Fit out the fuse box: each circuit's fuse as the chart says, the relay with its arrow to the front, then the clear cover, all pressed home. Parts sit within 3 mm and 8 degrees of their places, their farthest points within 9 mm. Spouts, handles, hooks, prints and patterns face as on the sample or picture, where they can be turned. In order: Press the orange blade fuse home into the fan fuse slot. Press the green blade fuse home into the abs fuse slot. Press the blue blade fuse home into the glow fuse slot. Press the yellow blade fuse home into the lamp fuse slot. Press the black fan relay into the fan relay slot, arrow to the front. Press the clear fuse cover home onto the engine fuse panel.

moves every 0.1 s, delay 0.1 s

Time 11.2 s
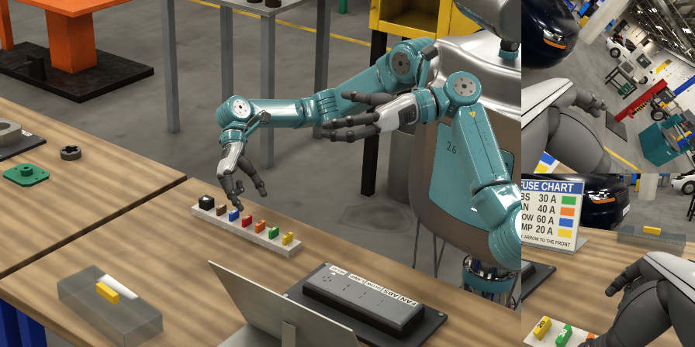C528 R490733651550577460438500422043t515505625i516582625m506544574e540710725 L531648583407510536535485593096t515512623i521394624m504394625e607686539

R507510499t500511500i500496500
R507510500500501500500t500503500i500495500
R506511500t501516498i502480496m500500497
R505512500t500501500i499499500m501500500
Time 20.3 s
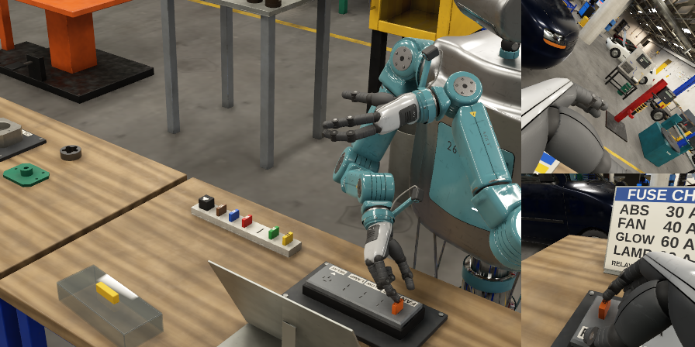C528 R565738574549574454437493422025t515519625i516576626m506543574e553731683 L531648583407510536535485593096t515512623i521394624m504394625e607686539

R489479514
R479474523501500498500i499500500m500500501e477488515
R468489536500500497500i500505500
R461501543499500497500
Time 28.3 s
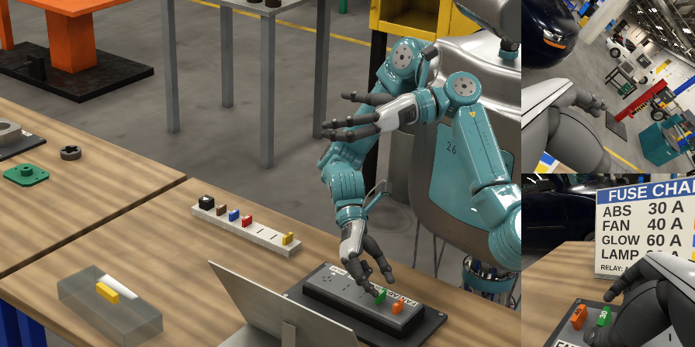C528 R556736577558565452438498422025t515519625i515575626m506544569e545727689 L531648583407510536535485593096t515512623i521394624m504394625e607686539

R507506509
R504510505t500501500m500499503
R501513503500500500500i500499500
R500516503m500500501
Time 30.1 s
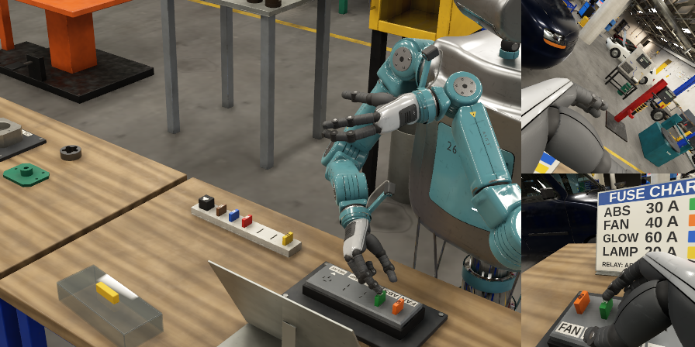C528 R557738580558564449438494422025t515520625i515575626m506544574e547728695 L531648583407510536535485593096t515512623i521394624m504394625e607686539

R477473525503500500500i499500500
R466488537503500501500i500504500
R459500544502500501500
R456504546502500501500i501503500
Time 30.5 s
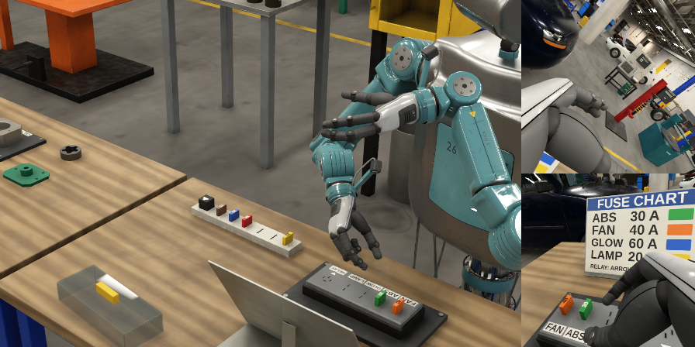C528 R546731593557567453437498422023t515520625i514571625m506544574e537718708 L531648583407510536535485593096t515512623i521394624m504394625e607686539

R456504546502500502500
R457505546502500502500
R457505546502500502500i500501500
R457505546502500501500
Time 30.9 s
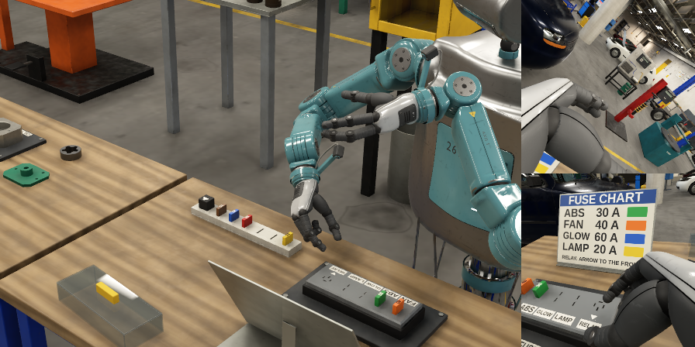C528 R529733610555570454437498422024t515520625i515573625m506544574e534706722 L531648583407510536535485593096t515512623i521394624m504394625e607686539

R457504546502500501500
R457504546502500502500
R458504546502500502500
R458504546502500502500
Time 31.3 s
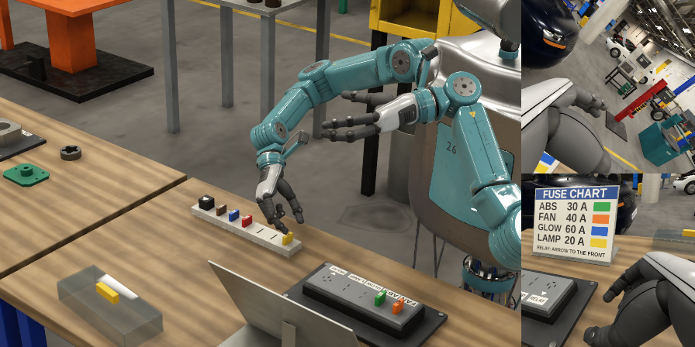C528 R510735630553572456437499422024t515520625i515574625m506544574e534693734 L531648583407510536535485593096t515512623i521394624m504394625e607686539

R457504546502499502500
R457505545503499502500
R460506543
R464508538502500501500
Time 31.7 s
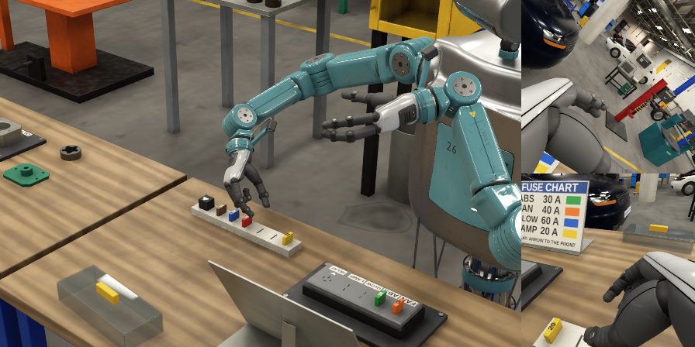C528 R490737652551575459437500422024t515520625i515574625m506544574e534691735 L531648583407510536535485593096t515512623i521394624m504394625e607686539

R473514529502500501500
R484521518
R493524508501500501500
R497523502
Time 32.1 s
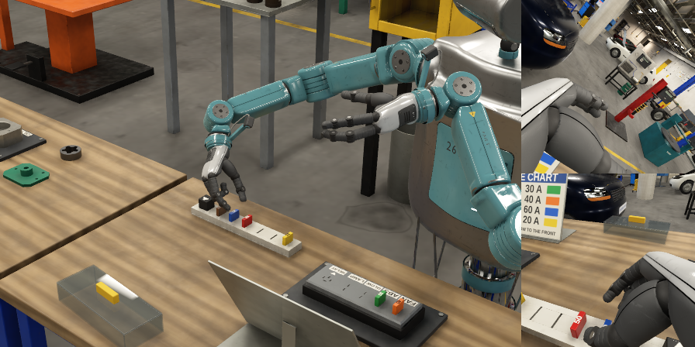C528 R480743663551576459437500422024t515520625i515574625m506544574e532696731 L531648583407510536535485593096t515512623i521394624m504394625e607686539

R499517500
R500508500
hold
hold
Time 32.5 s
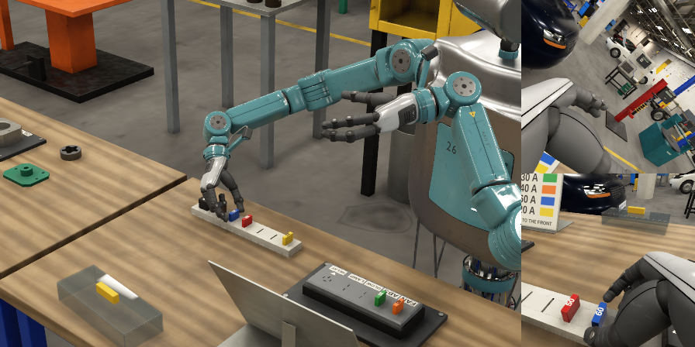C528 R479749663550577460437500422024t515520625i515574625m506544574e533698729 L531648583407510536535485593096t515512623i521394624m504394625e607686539

hold
Rt500506500i500496500
R501501500
Ri500496500
Rt500505500i500496500
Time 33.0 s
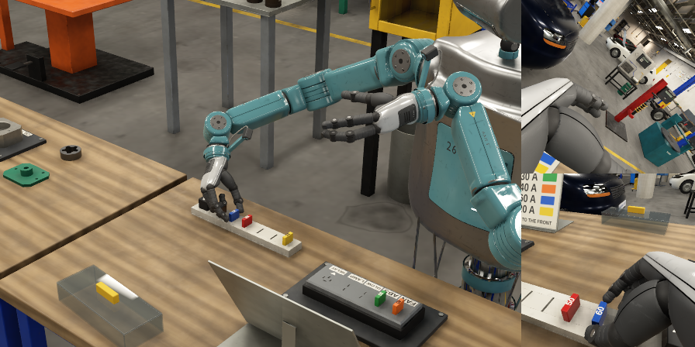C528 R479749663550577460437500422019t515524625i515572625m506544574e533698729 L531648583407510536535485593096t515512623i521394624m504394625e607686539

Rt500504500i500496500
Rt499500500i500496500
Ri500499500
R500499500t500513496i501490497m500500499
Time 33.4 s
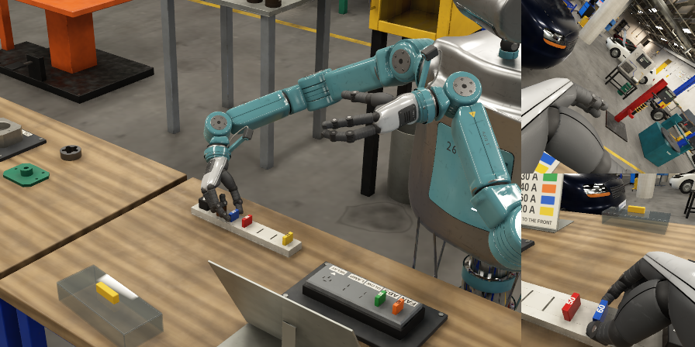C528 R479749663550577460437500422015t516526625i515568625m506544574e533698729 L531648583407510536535485593096t515512623i521394624m504394625e607686539

R500493500t503526491i503478492m500500497
R500486500t504535486i505470488e498489506
R500476499t504533487m500500497
R502468497m500500497
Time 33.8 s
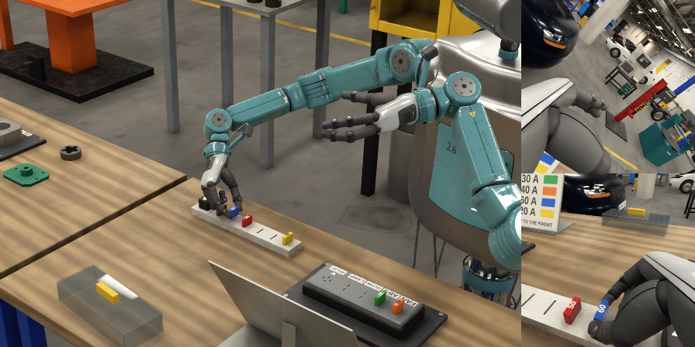C528 R479746663550577460437500422012t515529624i515566625m506544572e532696731 L531648583407510536535485593096t515512623i521394624m504394625e607686539

R511467485i506470488m500500497
R523471472m500500497
R532482461
R536493454m500500497
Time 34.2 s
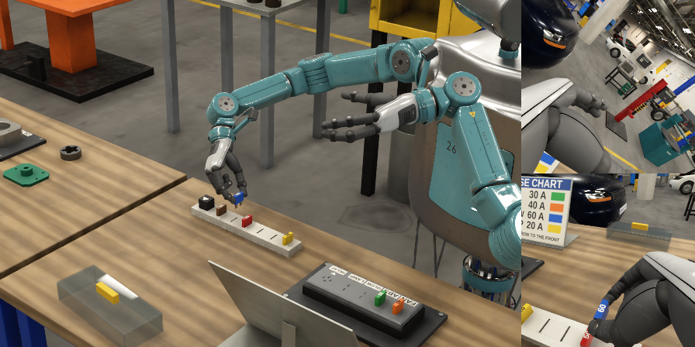C528 R486732655550577460437500422011t515529624i515567625m506544568e533687736 L531648583407510536535485593096t515512623i521394624m504394625e607686539

R538499451
R538499451
R539499452m500500497
R538498452
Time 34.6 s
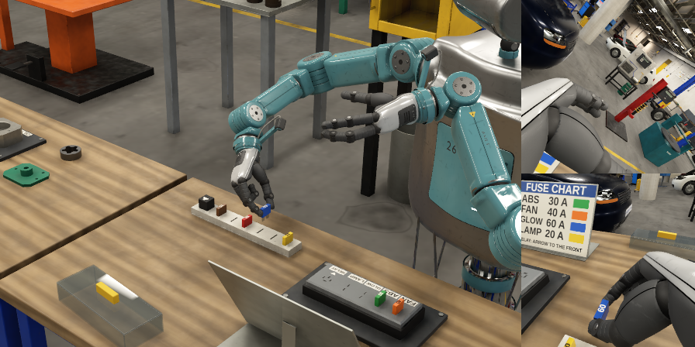C528 R502731635550577460438500422011t515529624i515567625m507544566e531691733 L531648583407510536535485593096t515512623i521394624m504394625e607686539

R538499451
R538499451
R538499451
R538499452
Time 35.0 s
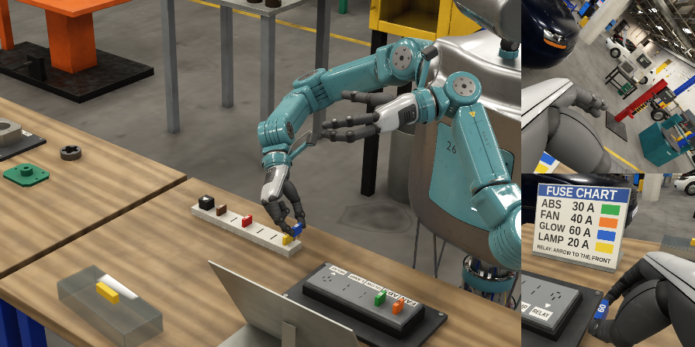C528 R519731614550577460438500422011t515529624i515567625m507544563e529702720 L531648583407510536535485593096t515512623i521394624m504394625e607686539

R538499452
R538499452
R537499453
R535500456
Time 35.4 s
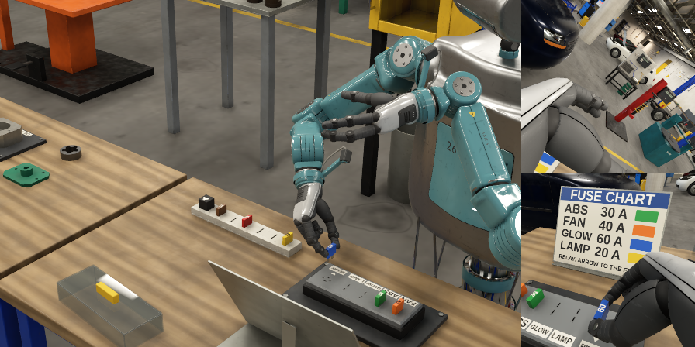C528 R535731593550577460438500422011t515529624i515567625m507544563e531714700 L531648583407510536535485593096t515512623i521394624m504394625e607686539

R527505465
R519511476
R510516488
R504517496
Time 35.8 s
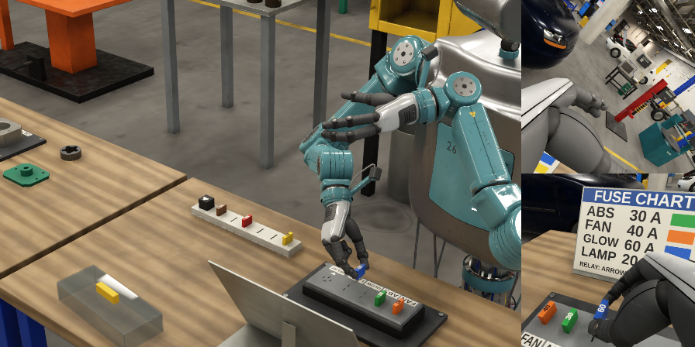C528 R545732581550577460437500422011t515529624i515567625m507544563e534719689 L531648583407510536535485593096t515512623i521394624m504394625e607686539

R501511499
hold
hold
hold
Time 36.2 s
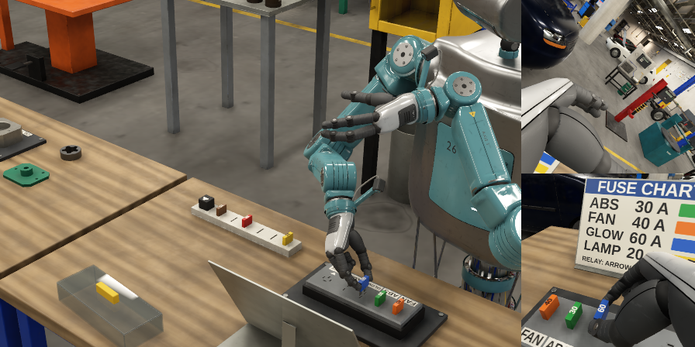C528 R547737580550577460437500422011t515529624i515567625m507544563e536721689 L531648583407510536535485593096t515512623i521394624m504394625e607686539

R500502501
R501503501499500501500
R501504501
R501504500
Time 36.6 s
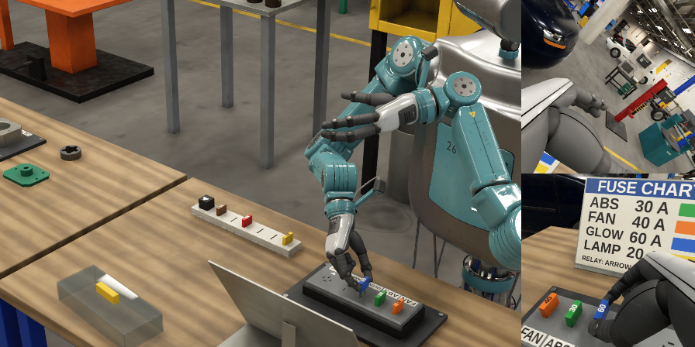C528 R547738580549577459437499422011t515529624i515567625m507544563e537721689 L531648583407510536535485593096t515512623i521394624m504394625e607686539

R500504500
R500505500499500500500
R500506501499500501500
R500507502499500501500
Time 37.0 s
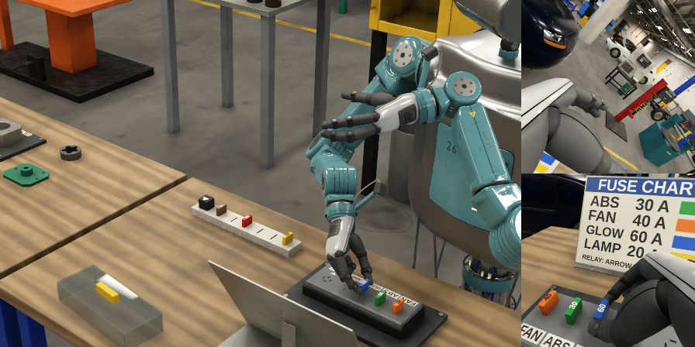C528 R547740580549576458437498422011t516529624i515567625m507544563e538722690 L531648583407510536535485593096t515512623i521394624m504394625e607686539

R500508502
R499509501
hold
R500506501
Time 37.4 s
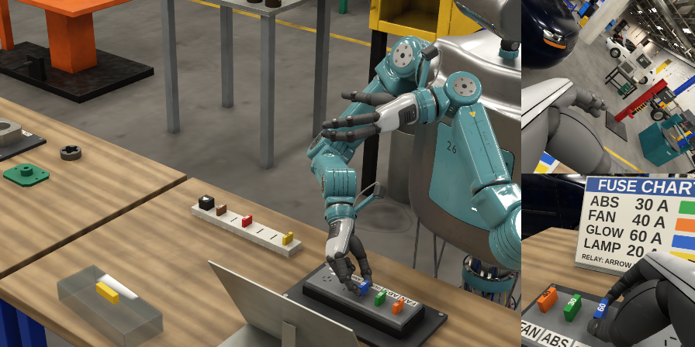C528 R547741580549576457438496422011t517530624i515567625m507544563e538722691 L531648583407510536535485593096t515512623i521394624m504394625e607686539

Rt502531487i506469487m500501499
hold
hold
R500502500t500516495i503484495
R500499499t500499500i500499500m500499501
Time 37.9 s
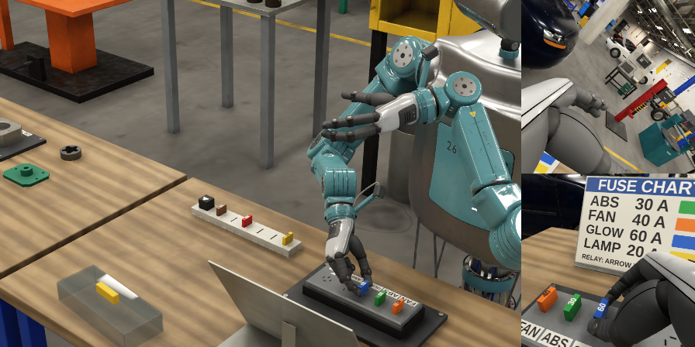C528 R547741580549576457438496422011t517530624i515567625m507545562e538722691 L531648583407510536535485593096t515512623i521394624m504394625e607686539

R500498499i500501500
Rt501499500i500501500
Rt501499500i500502500
R500498499t501498500i500502500
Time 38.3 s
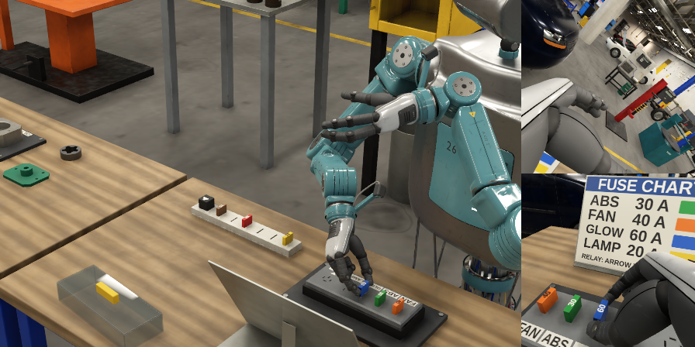C528 R547740580549577458437497422015t516527624i515569625m507544563e538722691 L531648583407510536535485593096t515512623i521394624m504394625e607686539

R500493499t500492500i500506500m500500504
R501487501t499491500m500500506
R505487508t498494500i500503500m500499508
R509491514t499498500m500500506e498497512
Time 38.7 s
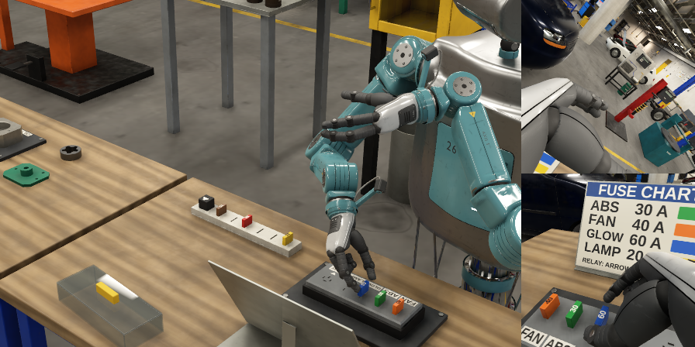C528 R547737580549576458437497422024t516520624i515575625m507544568e537722690 L531648583407510536535485593096t515512623i521394624m504394625e607686539

R509499514t499501500i500499500m500500505
R506506509
R503510505
R501512503
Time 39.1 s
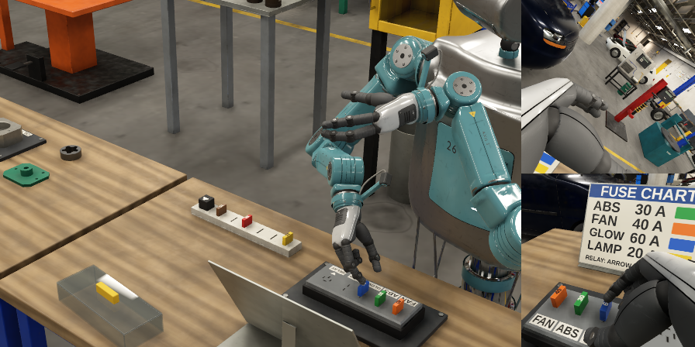C528 R550736585548576457437496422024t515520624i515575625m507544574e538722696 L531648583407510536535485593096t515512623i521394624m504394625e607686539

R500516503
R500519503
R500521504i498497500m500500501
R500522504
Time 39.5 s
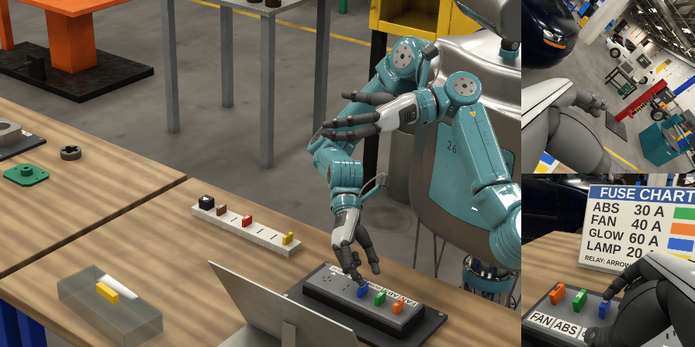C528 R550739586548575455437493422025t515520624i517575625m507544574e539722698 L531648583407510536535485593096t515512623i521394624m504394625e607686539

R500520504
R500520504i497497501
R500520504
Ri496496501
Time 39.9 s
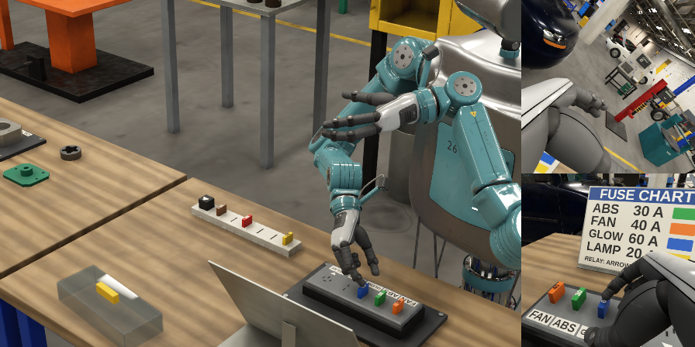C528 R550739586547575453438491422025t515520624i519575625m507544574e539722699 L531648583407510536535485593096t515512623i521394624m504394625e607686539

Ri495496500
hold
Ri494496499
R501515503i494495499
R501505503i494495499
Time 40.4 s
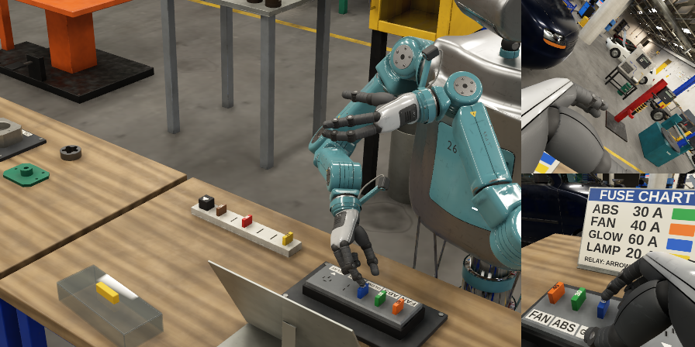C528 R550739586548575453438491422025t515520624i518576626m507544574e539722699 L531648583407510536535485593096t515512623i521394624m504394625e607686539

R497492507i494494499
R491478513504500498500i495493499
R482474523500500497500i499499499
R473490536500500496500i500502500
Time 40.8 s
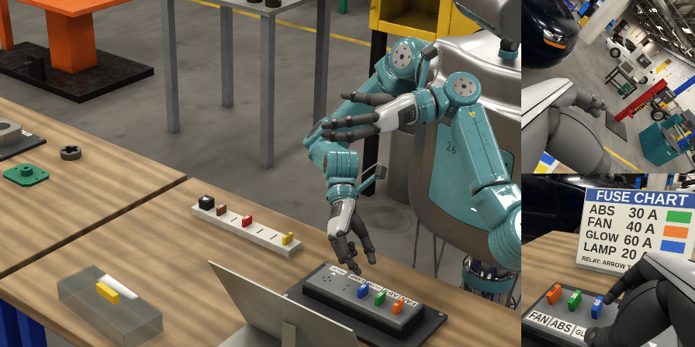C528 R547733590549576457438496422022t515520624i514571626m507544574e537720700 L531648583407510536535485593096t515512623i521394624m504394625e607686539

R466504545499500496500i501503500
R463508547498500495500
R463508547498500495500
R464508547498500496500
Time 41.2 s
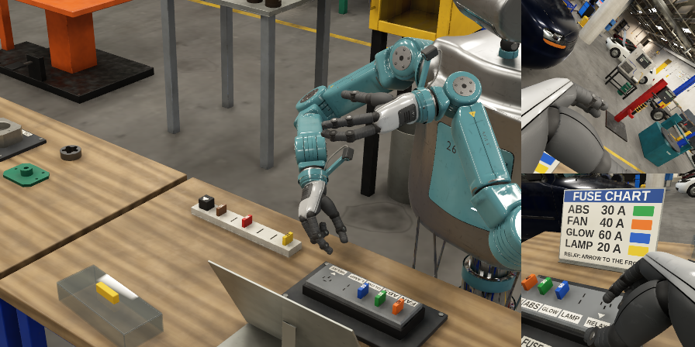C528 R531734611554571455437498422024t515520624i515573625m507544575e532702724 L531648583407510536535485593096t515512623i521394624m504394625e607686539

R464508547498500496500
R464508547498500495500
R467509543498500496500
R473511536498499497500
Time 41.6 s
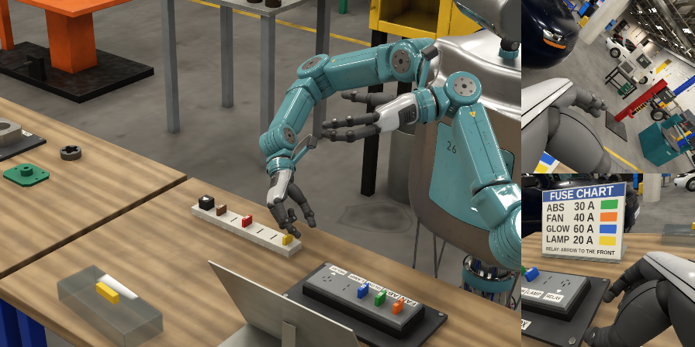C528 R517737629557567453437500423024t515520624i515573625m507544575e533691734 L531648583407510536535485593096t515512623i521394624m504394625e607686539

R481516525498499497500
R490522514
R496523507
R499522502
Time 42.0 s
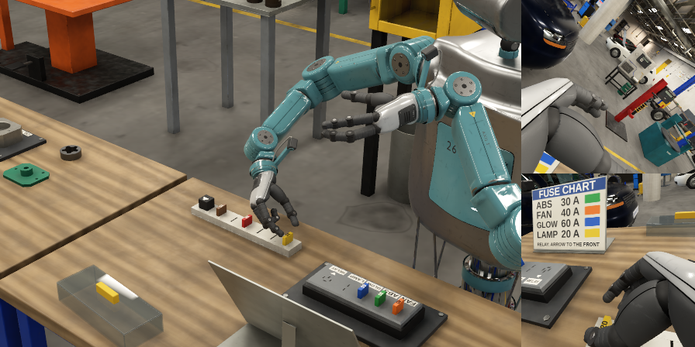C528 R510745638560564452437500422024t515520624i515573625m507544575e537695736 L531648583407510536535485593096t515512623i521394624m504394625e607686539

R500516500
hold
hold
hold
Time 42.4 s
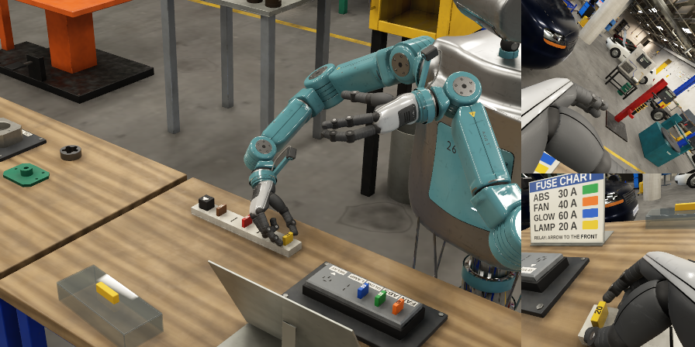C528 R510749638560564452437500422024t515520624i515573625m507544575e538698734 L531648583407510536535485593096t515512623i521394624m504394625e607686539

Rt500505500i500495500
R500501499
Rt500505500i500495500
R501500500t500504500i500494500
Rt500504500i500495500
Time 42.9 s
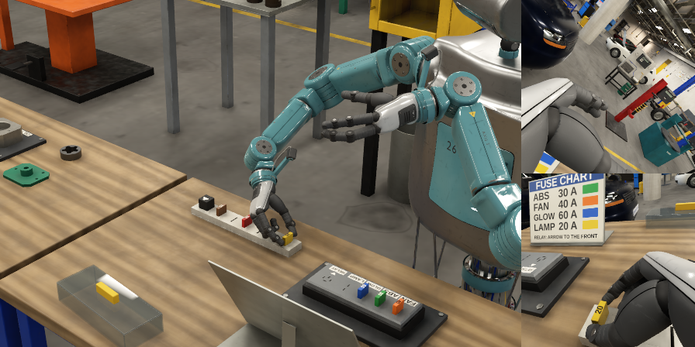C528 R510749638560564452437500422017t515524624i515569626m507544575e538698734 L531648583407510536535485593096t515512623i521394624m504394625e607686539

R500500500t500504500i500494500
Rt501511498i502489497m500500498
R500499500t502523492i504477491m500500497
R500493500t504533486i506469485
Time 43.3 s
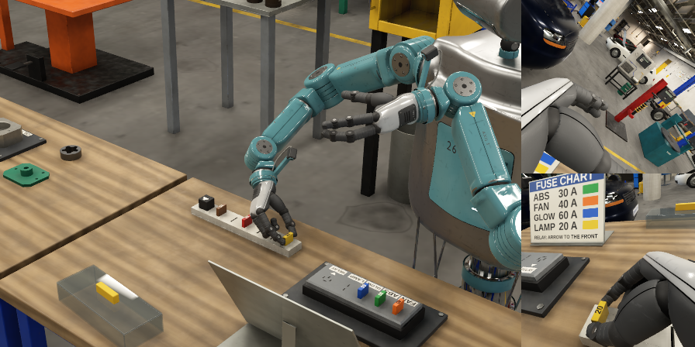C528 R510749638560564452437500422014t515526625i515566626m507544574e538698734 L531648583407510536535485593096t515512623i521394624m504394625e607686539

R500485500i505470486m500500497
R500474499t503533487i505469486m500500497
R502466495m500500497
R511466480m500500497
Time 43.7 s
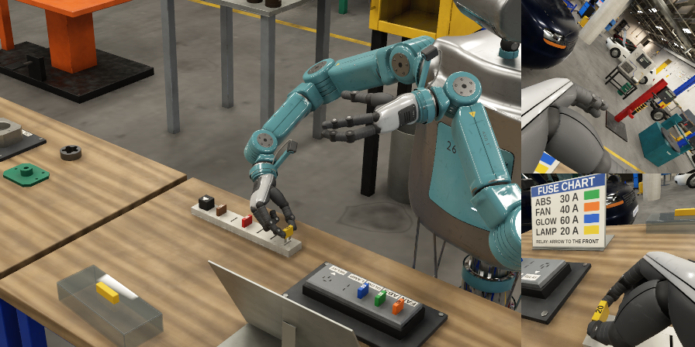C528 R510743638560564452437500422012t515527624i515564625m507544570e537694736 L531648583407510536535485593096t515512623i521394624m504394625e607686539

R520472463
R526483451t504533487m500500497
R529493445500500500500
R530498442m500500497
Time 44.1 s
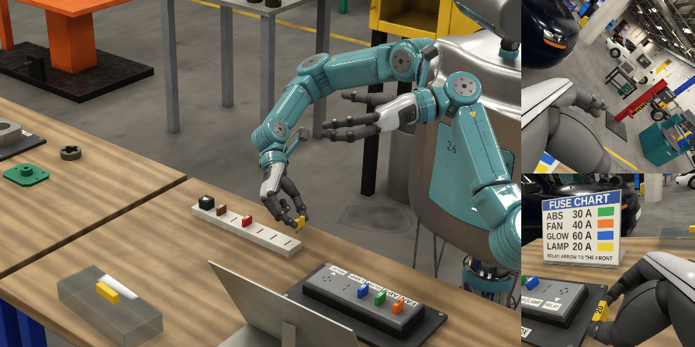C528 R518732625560565453438500422012t515527624i516564625m507544567e532692733 L531648583407510536535485593096t515512623i521394624m504394625e607686539

R530498442
R530498443m500501497
R528500447
R523504457
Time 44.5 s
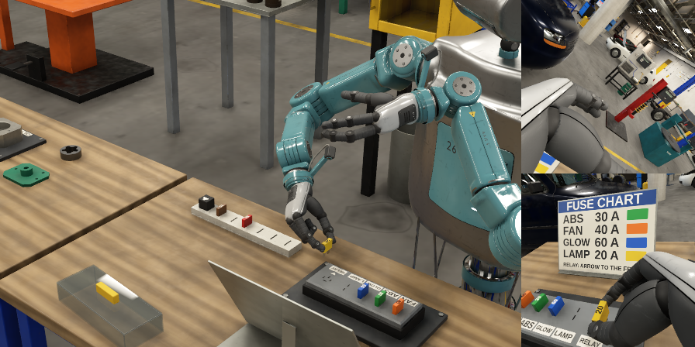C528 R531731600560564453438500422012t515527624i516564625m507544564e528705714 L531648583407510536535485593096t515512623i521394624m504394625e607686539

R516510469501501501500
R509515483
R503517494
R500512500
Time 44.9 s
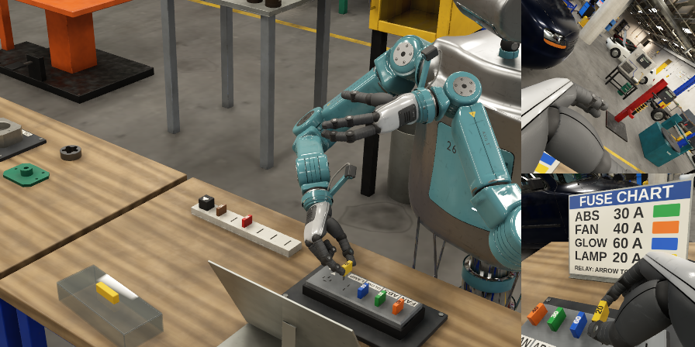C528 R538734586559565453437501422012t515527624i516564625m507545563e530714700 L531648583407510536535485593096t515512623i521394624m504394625e607686539

hold
R500501500
hold
hold
R500501500501500499500
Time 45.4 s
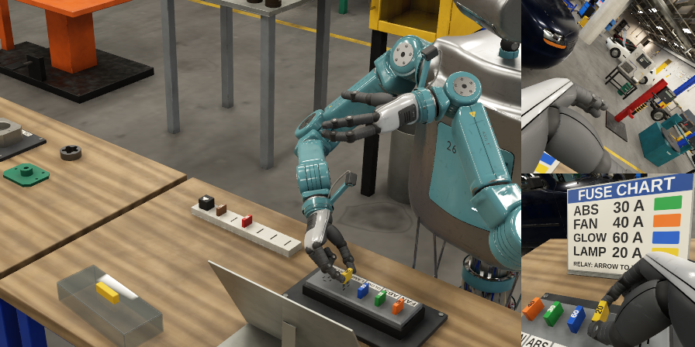C528 R538737586559565453437501422012t515527624i516564625m507545563e531715700 L531648583407510536535485593096t515512623i521394624m504394625e607686539

R500503500501500498500
R500504500501500498500
R500504500t505533487
R500504500
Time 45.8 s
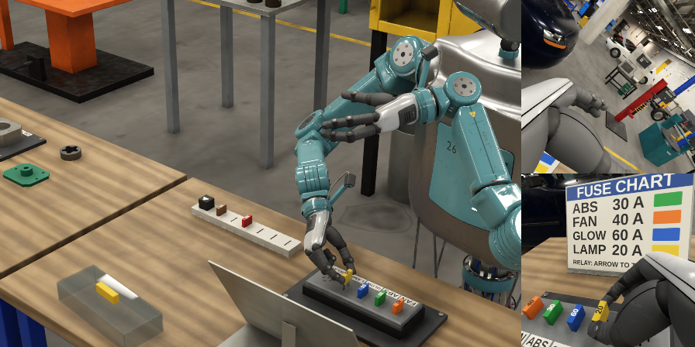C528 R539738586560565453437503422012t515527624i516564625m507545563e531715700 L531648583407510536535485593096t515512623i521394624m504394625e607686539

R500505501
R501505501499500501500
R500506501
R500508501
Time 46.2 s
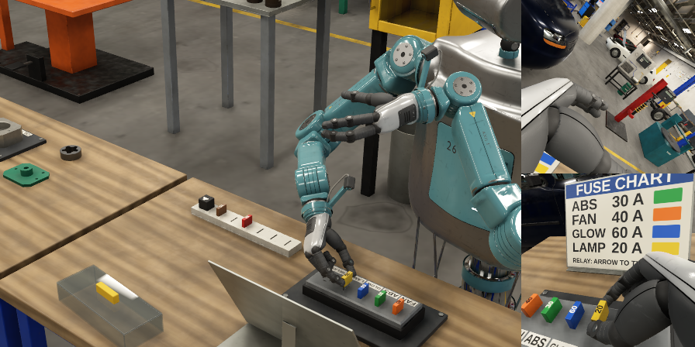C528 R539740586560564453437502422013t516527624i516564625m507545563e532715700 L531648583407510536535485593096t515512623i521394624m504394625e607686539

R500509502
hold
R501506501
hold
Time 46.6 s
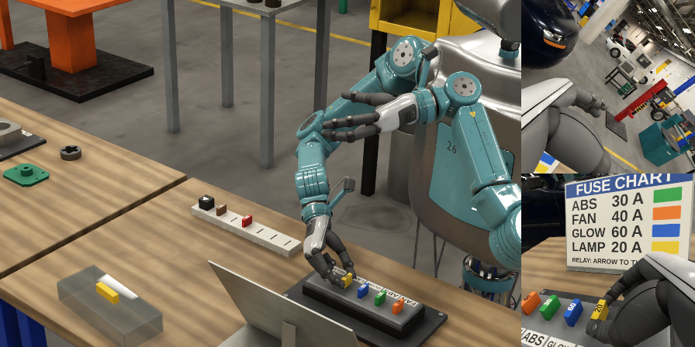C528 R538741586560564452437501422012t517527624i516565625m507545563e532716700 L531648583407510536535485593096t515512623i521394624m504394625e607686539

hold
hold
R500502501t501517495i502483495
R500499500t500501500i500499500
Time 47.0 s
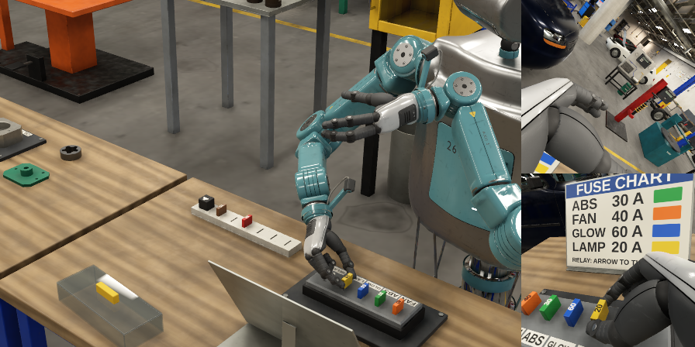C528 R538741586560564452437501422012t517527624i516565625m507545563e532716700 L531648583407510536535485593096t515512623i521394624m504394625e607686539

R500498499t500499500i500501500
Rt500498500i500501500
Ri500501500
R500498500t501498500i500502500
